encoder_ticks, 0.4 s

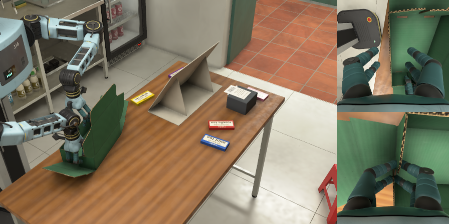R joints 73 42 -98 103 73 -74 -27, 436 -150 825, 1 1 -100, -1 100 1, 0, tips 19 3 125, 19 16 128, -19 8 125, -19 -6 123. L joints 84 25 -101 113 -103 79 86, 365 22 891, 4 -2 -100, 100 -8 4, 59, tips 19 38 131, 19 -37 131, -19 -38 131, -19 37 131. Torso joints 714. Base. Camera 1140 -1170 1984, -23 76 -61, 96 29 0
2883,2530,931,3220,2878,1210,1742,0,19,3,125,19,16,128,-19,8,125,-19,-6,123,3003,2329,900,3338,879,2943,3029,59,19,38,131,19,-37,131,-19,-38,131,-19,37,131,714,0,0,2048

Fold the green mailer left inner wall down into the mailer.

2884,2526,932,3210,2884,1205,1736,0,19,20,112,19,-2,121,-19,-8,116,-19,8,116,3055,2506,880,3450,851,2869,2767,60,19,38,131,19,-38,131,-19,-39,131,-19,38,131,709,0,0,2048
